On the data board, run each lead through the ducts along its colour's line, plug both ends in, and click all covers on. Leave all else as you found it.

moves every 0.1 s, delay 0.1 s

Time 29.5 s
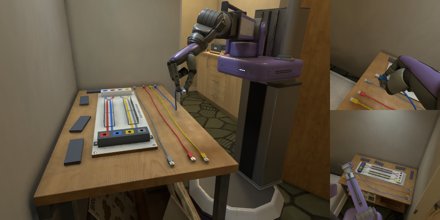C521 R509537403509593464403500476000t516542621i516564623m507533571r492529564l483531556e544493452

R491482507
R495491504501500500500
hold
hold
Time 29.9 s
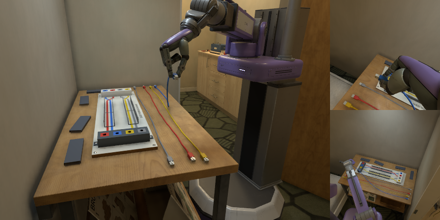C521 R505529406509594467403500475000t516542621i516564623m507533571r492529564l483531556e540486454

hold
hold
hold
R500499502
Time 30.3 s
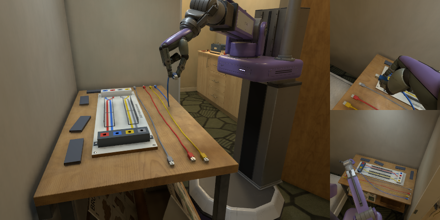C521 R505529406509594467403500476000t516542621i516564623m507533571r492529564l483531556e540486453

R499499503 B500501500
R498498504 B499503500
R497499505 B499505500
R497499506 B499507500
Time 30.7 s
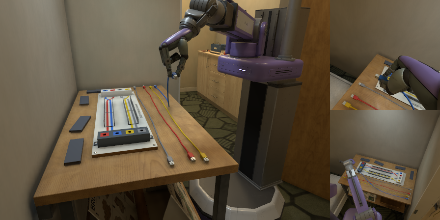C521 R505528406509594467403500476000t516542621i516564623m507533571r492529564l483531556e540486453

R495499508 B499508500
R494499509 B498509500
R494499510 B497510500
R494499511 B497512500
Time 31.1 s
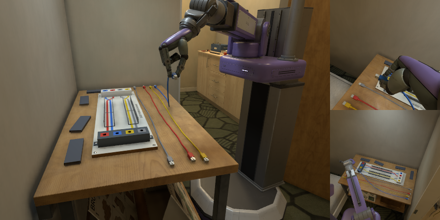C521 R504529406509594467403500476000t516542621i516564623m507533570r492529564l483531556e540486453

R493499512 B497513500
R491499513 B497514500
R490499514 B497515500
R491498514 B497515500
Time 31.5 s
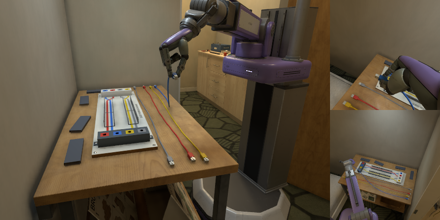C521 R505529406509594467403500476000t516542621i516564623m507533570r492529564l483531556e541486452

R490499515 B497516500
R490499515 B497516500
R490499515 B497517500
R490499515 B496517501
